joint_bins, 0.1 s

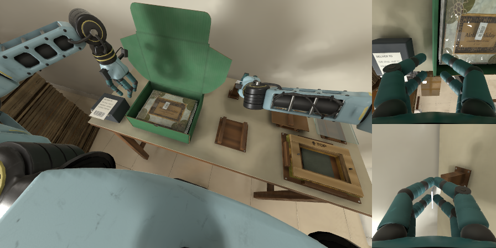R joints 100 31 -119 104 25 -62 -76, 629 -102 139, 87 0 -50, -50 0 -87, 0, tips 19 -5 132, 19 5 133, -19 5 133, -19 -11 133. L joints 109 85 -102 115 -83 94 -60, 397 367 167, 0 -6 -100, -1 -100 6, 25, tips 19 20 131, 19 -21 131, -19 -21 131, -19 20 131. Torso joints 678. Base. Camera 117 22 541, 48 15 -87, 31 -95 0

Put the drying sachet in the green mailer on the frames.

133 134 128 144 132 126 123 0 128 128 128 128 128 128 128 128 128 128 128 128 128 128 128 128 128 128 128 57 128 128 128 128 128 128 128 128 128 128 128 128 128 128 128 128
